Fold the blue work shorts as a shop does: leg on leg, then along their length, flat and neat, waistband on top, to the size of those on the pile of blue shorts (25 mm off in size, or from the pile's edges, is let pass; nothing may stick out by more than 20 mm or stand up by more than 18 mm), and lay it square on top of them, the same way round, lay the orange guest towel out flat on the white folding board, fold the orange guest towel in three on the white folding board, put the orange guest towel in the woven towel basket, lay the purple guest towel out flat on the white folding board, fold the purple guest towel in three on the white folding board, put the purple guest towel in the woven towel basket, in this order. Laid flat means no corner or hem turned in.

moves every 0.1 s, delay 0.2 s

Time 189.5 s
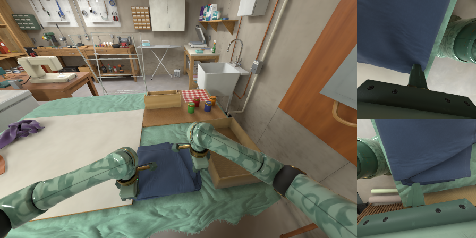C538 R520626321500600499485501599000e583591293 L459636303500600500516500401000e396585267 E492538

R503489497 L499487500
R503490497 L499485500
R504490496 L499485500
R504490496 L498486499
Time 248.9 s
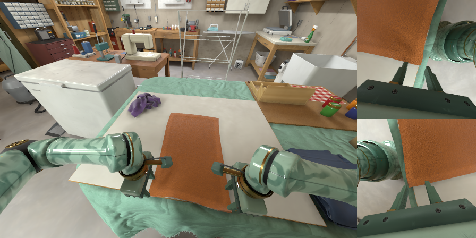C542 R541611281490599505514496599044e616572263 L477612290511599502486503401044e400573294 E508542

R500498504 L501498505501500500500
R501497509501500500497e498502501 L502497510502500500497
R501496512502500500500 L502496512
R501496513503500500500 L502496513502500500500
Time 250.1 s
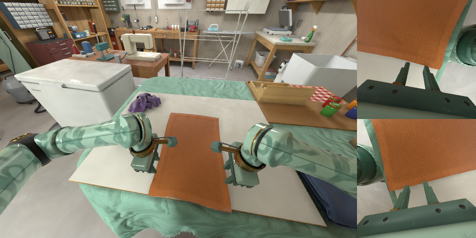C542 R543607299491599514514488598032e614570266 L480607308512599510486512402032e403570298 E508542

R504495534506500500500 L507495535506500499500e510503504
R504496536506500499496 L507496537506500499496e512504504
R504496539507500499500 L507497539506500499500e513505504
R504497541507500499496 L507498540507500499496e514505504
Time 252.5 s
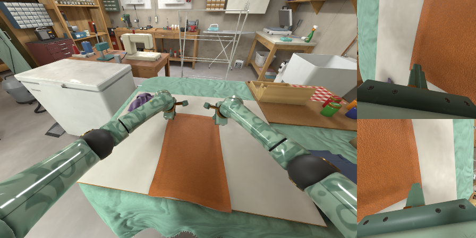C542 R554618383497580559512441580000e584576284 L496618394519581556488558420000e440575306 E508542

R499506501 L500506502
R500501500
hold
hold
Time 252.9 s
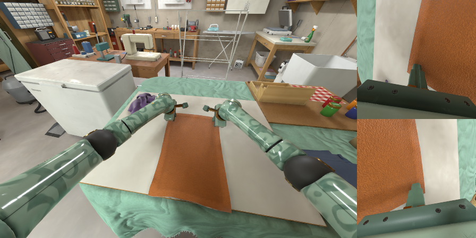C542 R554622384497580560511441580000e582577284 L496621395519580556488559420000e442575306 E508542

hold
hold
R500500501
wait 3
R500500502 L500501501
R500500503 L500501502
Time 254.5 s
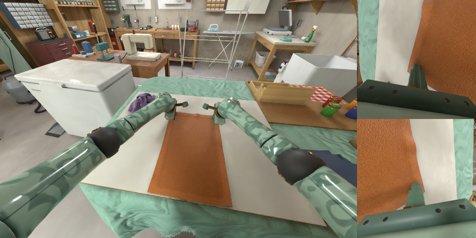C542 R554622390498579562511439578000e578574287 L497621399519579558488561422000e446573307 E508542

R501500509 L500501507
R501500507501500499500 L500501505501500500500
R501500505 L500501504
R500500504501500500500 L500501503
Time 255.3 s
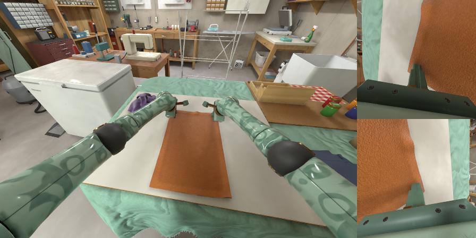C542 R555622395498577563511437577000e570570290 L497621403519577560489563423000e451570308 E508542

R500489498500500500510 L499490498500500500510
R500485497500500500507 L499486496500500500507
R499483495 L499484494
R500484494500500500504 L498485494500500500504
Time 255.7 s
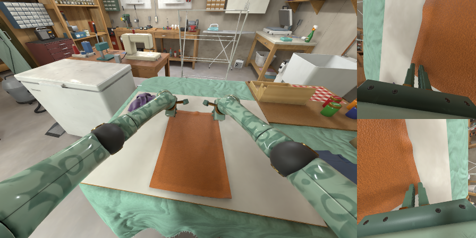C542 R555619395498577563511437577009e572570290 L497618402519578560489563423010e449570307 E508542

R500486493499500500506 L498486493499500500506
R500487489497500501500 L497487489496500500500
R499486485495500501504 L497487484495500500504
R499486479493500501500 L496486479494500501500
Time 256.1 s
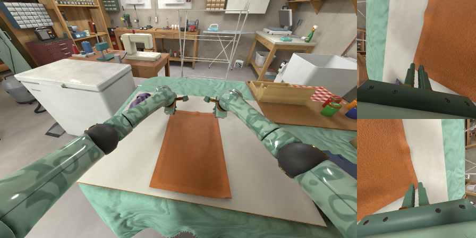C542 R555613392498578563511438578010e577570289 L496612399519578559489561422010e444571308 E508542

R497485473493500501505 L495486473493500501506
R497485467492500501500 L493486467492500501500
R497486461491500501507 L493486461491500502506e479501498
R496487454490500501500 L492486456490500502500
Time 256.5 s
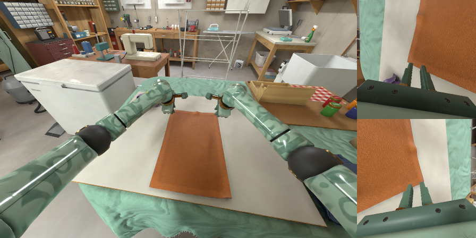C542 R554606382497584555512446583019e583571286 L494606389518584551488554416020e438572307 E508542

R495488450490500501506 L491488451489500501507
R495491447489500502500e522499489 L491491449489500501500
R495494446488500502504 L491494448489500502503
R495497448489499501500 L492497449489500502500
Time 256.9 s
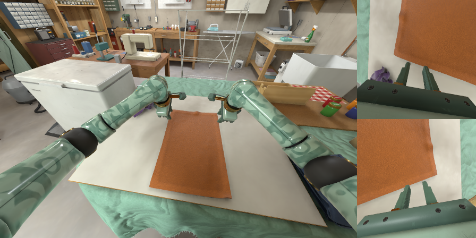C542 R552601362496590543513458590032e592573282 L490600369516591539487541410033e428573306 E508542

R494500450489499501500 L492500451489500502500
R494501452489500501500 L492501454490500502500
R494501453490500500504 L493501455491500502504
R494502455491500500500 L494501456491500502500
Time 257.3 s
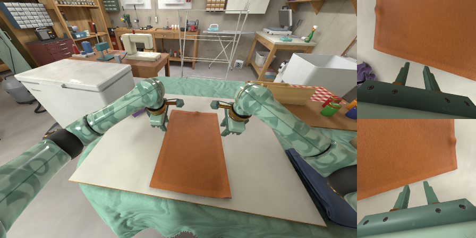C542 R550600342494595531513470595036e601572277 L487600350514595527487529405036e419572304 E508542

R495502458491500500500 L495502458491500502500
R495502462491500500500e509494495 L495503462492500502500
R495503465492500500500 L495504465493500502500
R494504468493500501500 L496504468493500502500e494498498
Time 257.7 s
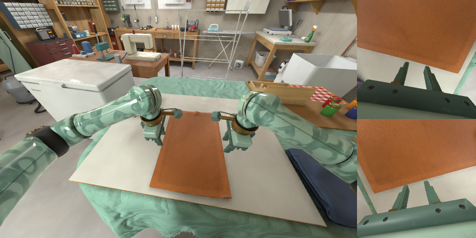C542 R548600323494598519514482597040e608568274 L484600332511598516486517403040e412568303 E508542

R495504471494500501503 L497504472494500501503e496500498
R496504475495501500500 L498504475495500501500e496499499
R496504478495500500500 L497503478495500501500e496499499
R497504481496500500500 L497503481496500501500
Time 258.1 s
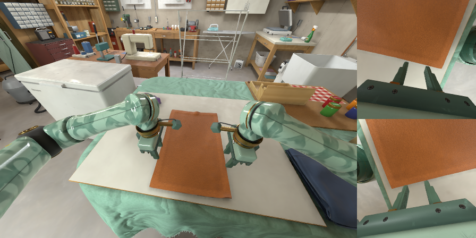C542 R545602308493599508514493599043e611567271 L482602316509599506485507401043e408567302 E508542

R498503483497500500500 L498503483497500501500
R498503485497500500500 L499503485497500501500
R497503487497500500500 L499503487
L499502492498500500500
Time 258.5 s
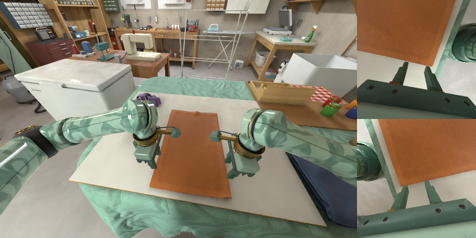C542 R544604299493600503514498599043e613566270 L481604308507600501485502401043e407567302 E508542

R500500497
L500499500
hold
hold
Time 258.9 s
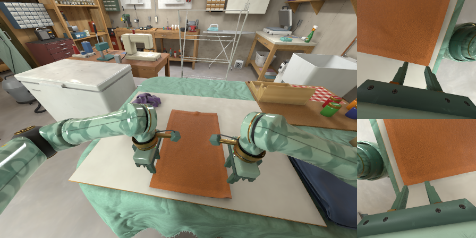C542 R544604297493600501514500599043e613566270 L480605306507600499485500401043e407567301 E508542

hold
R499501497 L500501497501500500500
R499503494 L500503494
R499505492501500500500 L499505492501500500500
R499506490502500500500 L499506490
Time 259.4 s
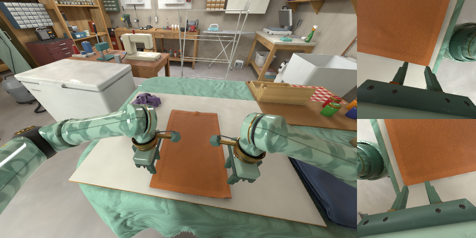C542 R544605296493600501514500599043e613566270 L480605305507600499485500401043e407567301 E508542

R499508488 L499508488501500500500
R500510487502500500497 L499510487502500500497
R499513487502500500500 L498512487503500499500
R499515487502500500500e500516490 L498514488
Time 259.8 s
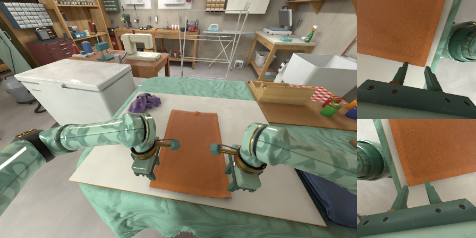C542 R543608292493600503514498599043e614568268 L480608301507600500485501401043e406569300 E508542

R499516490502500499500e499517489 L499516491502500500500e499517491
R500517494502500499500 L500516494503500500500
R500516497502500500500 L500515496
R500515498 L500514498
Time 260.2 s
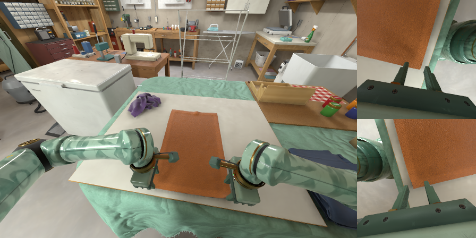C542 R543615287494600507514494599040e614575264 L480615296508600505486506401040e405575296 E508542

R500513499 L500512500
R500510500 L500510500
R500508500 L500508499
R500506500 L500506499
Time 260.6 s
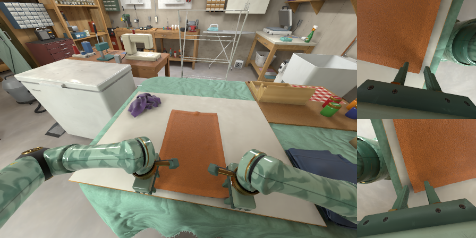C542 R543622286494599508514493599040e614580260 L480621296508600506485507401040e404580293 E508542

R500503500 L500503500
hold
hold
R500501500500500500493 L500501501500500500493
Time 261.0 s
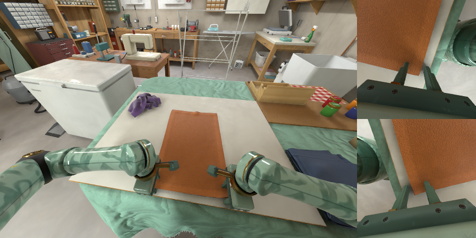C542 R543624287494599508514493599040e613581259 L480623296508600506486507401040e404582292 E508542

R500501501500500500487 L500501502500500500487
R500501501
R500500501500500500493 L500500501500500500492
R500501502
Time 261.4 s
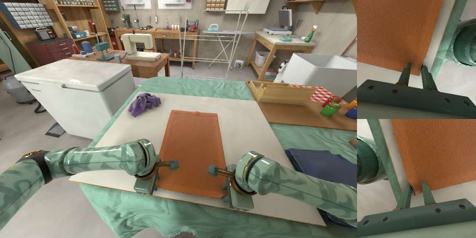C542 R543624287494599508514493599027e613581259 L480623296508600506485507401027e404582292 E508542

R500501501500500500495 L500502500499500500494
R500501502 L500502501
R500501501499500500494 L500502501499500500494
R500501501 L500502501
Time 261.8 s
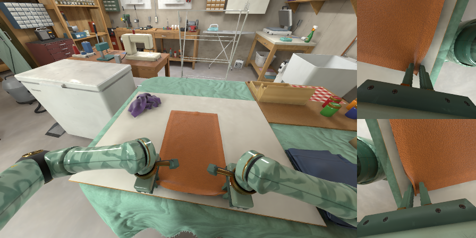C542 R543624288494599509514492599015e613581259 L480623297508599506486507401016e404581292 E508542

R500501502500500500495 L500502500499500500497
L500502501
R500501502 L500502501
R500501503 L500502501500500501500
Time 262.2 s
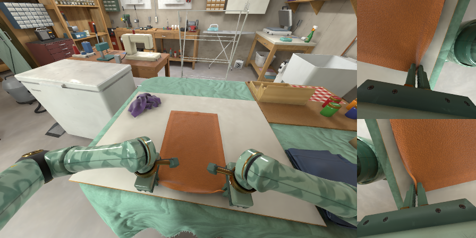C542 R543624288494599508514493599007e613581259 L480623298508599506486507401006e404581292 E508542

L500502502
R500501502
hold
hold
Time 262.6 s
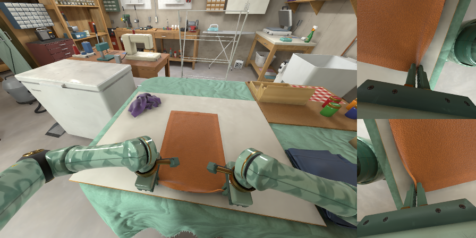C542 R543624289494599508514493599005e613581260 L480623298508600506485507401006e405581292 E508542

R500498501 L500498501
R500494501 L500495501500500499500
R500491500500500501500 L500492500
R500489498501500501500 L500489499501500499500
R500487499501500501500 L500487498501500499500
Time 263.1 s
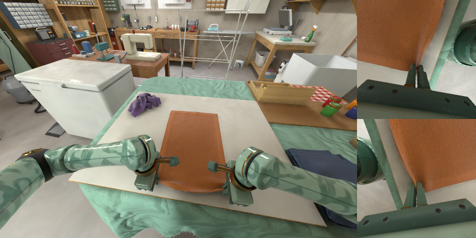C542 R543622289494599508514493599004e613580260 L480621298508599505486507401006e404581292 E508542

R500486499 L500486499
R500484499501500501500 L500484499500500499500e499493504
R500481498501500502500 L500481498501500498500
R500478498501500502500 L500478498501500498500
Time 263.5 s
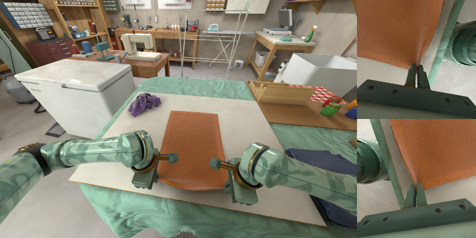C542 R543617289493599509514492599004e614577261 L480617298510599507486508401006e404577295 E508542

R500476498501500502500e503487506 L499476499500500498500
R500474499501499502500e503485507 L499474499500500498500
R500472499501499502500e504481507 L500473499501500498500
R500471499502500502500e504479506 L500471499501501497500
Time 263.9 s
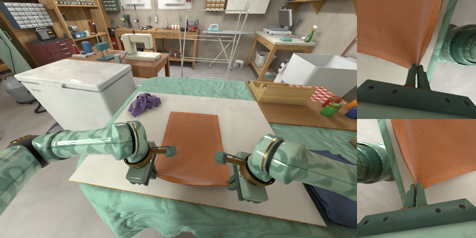C542 R543606288489599511514490598004e616571263 L480606297513599507486509401006e403571297 E508542

R500470500502500502500e503479506 L500470500501501497500
R500470500501500502500e503478506 L500470500501500497500
R500469500501500502500e503478505 L500469500501500497500
R500470500502499502500 L500470500501500498500
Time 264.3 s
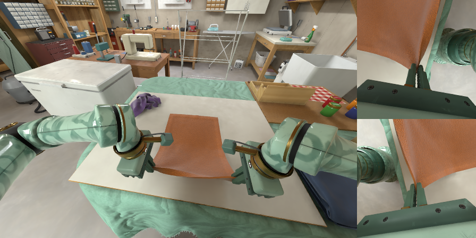C542 R543595288486598514514488598004e618562266 L480594297517598509485511402006e402562300 E508542

R500472500502499502500 L500472500501500498500
R500474500502500502500 L500474500501501498500
R500475500502500502500 L500475500501501498500
R500477500 L500478500501500498500
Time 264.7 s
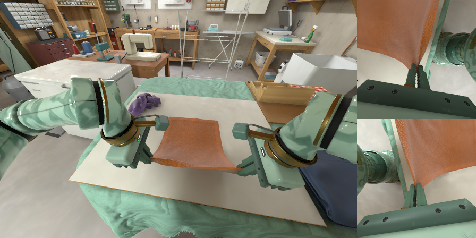C542 R543582289483597516514486598004e619553268 L480581297521597511486514402006e401552303 E508542

R500480500501500501500 L500480500501500498500e500490501
R500483500501500501500 L500483501501500498500
R500485500501500501500 L501485501
R500487500501499501500 L500487500501500499500
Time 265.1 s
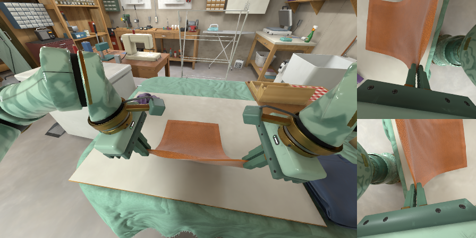C542 R543570289481596519514484598004e620545268 L480570298524596512486516402006e401545303 E508542

R500489500501499501500 L500489499
R500490500 L500490499500500499500
R500491500 L500491500
R500495499500500501500
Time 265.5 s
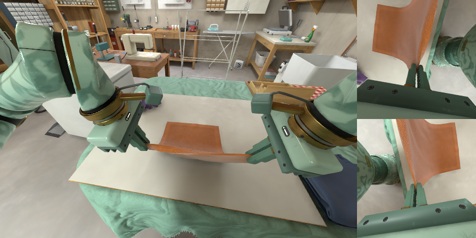C542 R543565289479596520514483598004e621541268 L480565298525596513486517402006e401541303 E508542

L500499500
hold
hold
hold
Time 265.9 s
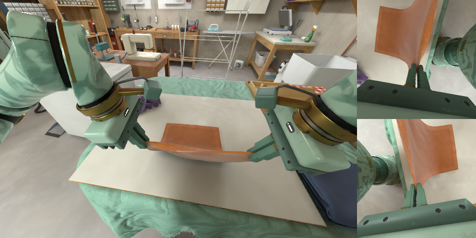C542 R543563289478596520514483598004e621539268 L480563298526596513486517402006e400539303 E508542

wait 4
R499496499e498499502 L499496499
R499493498e497497503 L499492499501501499500
R498491498 L498491499
R498491499 L498492499
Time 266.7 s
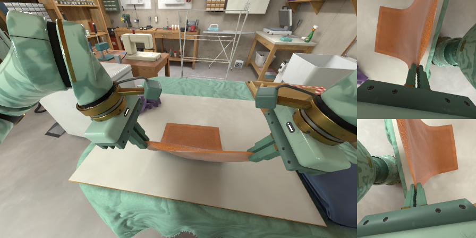C542 R543563289478595520514483598004e620539268 L480563298526596513486517402006e400539303 E508542

R499492499 L498492499
R499493499501500501500 L498492499
R498494499 L499492499499500499500
R499495499500500501500 L499493499
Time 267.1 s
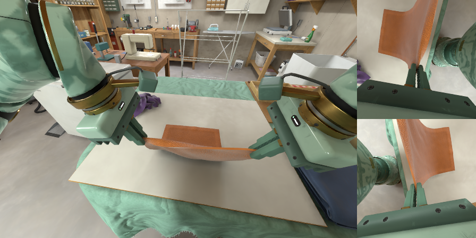C542 R542559288478595520514483598004e620536269 L479559298527595513486518403006e400536302 E508542

R499497499499500500500
R500499499499500500500 L499499499
R500502499499500500500 L499501499499500501500
R500505499498500500500 L500504499498500501500
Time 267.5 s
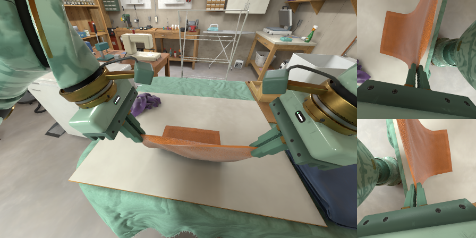C542 R542557288477595520514483598004e619535269 L479557297528595513486517402006e399535302 E508542

R500507499498500499500 L500506499
R500509499498500499500 L500508499499500501500
R500512499498500499500 L500512499498500501500
R500515499498500500500 L500515499497500501500
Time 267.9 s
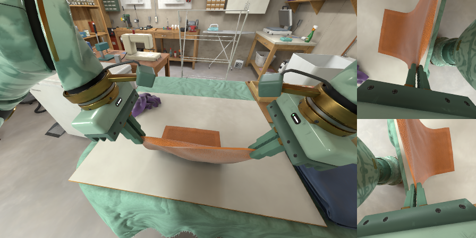C542 R542559288477596518514485598004e619536269 L478558297527596511486515402006e399536302 E508542

R500517500498500500500 L499517500498500501500e501515500
R500520499497500499500 L499520499498500501500e501518500
R500523499497501499500 L500522499498500501500e501517499
R500524500498501499500 L500524499498500502500e501518499
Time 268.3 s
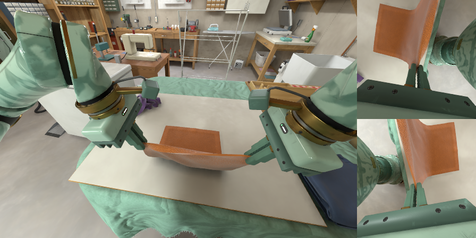C542 R542566288478596514514488598004e619541269 L478565297525597507485511402006e399541302 E508542

R500524500498500499500 L500525499497499502500
R500525500497500500500 L500526500497499501500
R500524500496500500500e498522497 L500524500497500501500
R500522500496500499500e497520499 L500523500497500502500
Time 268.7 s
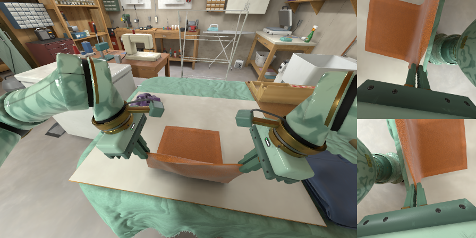C542 R542575288479597511514492599004e619549269 L479574297523597504485508401006e399549302 E508542

R501521502495500499500 L500521501496500503500
R501520504494500499500 L500520503494500503500
R501519506494500499500 L501519506493500502500
R501518508493500499500 L501519508493500502500
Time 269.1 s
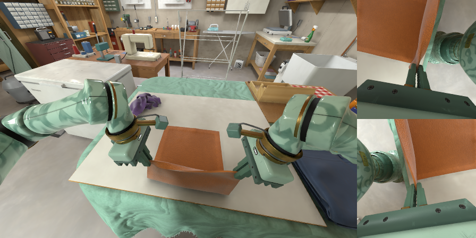C542 R542587289480598503514499599004e618557268 L479586298520598498486501401006e400557301 E508542

R501518509493500499500 L501519509494500503500
R501517511493500499500 L501518510494500503500
R501516511493500500500 L501516510494500502500e508512500
R502515510494500500500 L501515511494501502500e509512501
